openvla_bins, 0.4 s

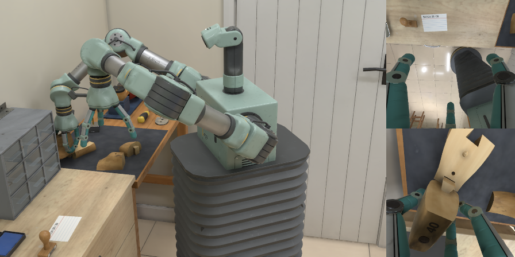R -478 79 2065, 3 91 40, 85 19 -50, 32, tips 0 -58 146, 4 5 147, -6 5 146. L -254 12 1557, 3 90 43, -33 -39 86, 142, tips 0 82 147, 71 -41 147, -71 -41 147. Base. Camera 1001, -3 -90 -43

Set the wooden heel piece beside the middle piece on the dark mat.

128 134 131 128 128 128 67 128 128 128 128 128 128 128 128 128 128 128 128 128 128 128 255 128 128 128 128 128 128 128 128 128 128 128 128
